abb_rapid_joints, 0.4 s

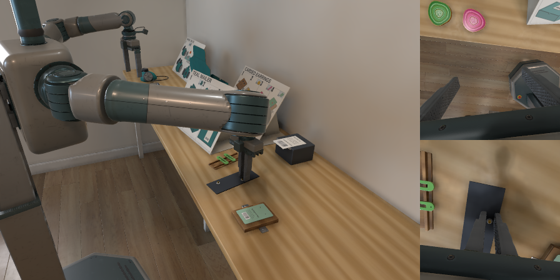R joints 90 53 -111 101 -95 68 -129, 586 -344 19, 0 0 -100, -2 -100 0, 16. L joints 106 69 -96 105 98 -98 36, 539 459 255, 0 0 -100, 0 -100 0, 128. Torso joints 763. Base. Camera -85 -1013 665, 54 70 -46, 79 -61 0
T_ROB_R: MoveAbsJ [89.6,52.7,-111.4,101.2,-94.8,68.4,-129.1], vmax, fine, tool0;
T_ROB_R: g_MoveTo 16.0;
T_ROB_L: MoveAbsJ [106.4,69.2,-95.9,104.9,98.1,-97.6,36.0], vmax, fine, tool0;
T_ROB_L: g_MoveTo 128.0;
Set_torso [762.6];
Set_base [0.0,0.0,0.0];

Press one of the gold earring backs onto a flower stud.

T_ROB_R: MoveAbsJ [89.6,52.7,-111.4,101.1,-94.8,68.4,-129.2], vmax, fine, tool0;
T_ROB_R: g_MoveTo 0.0;
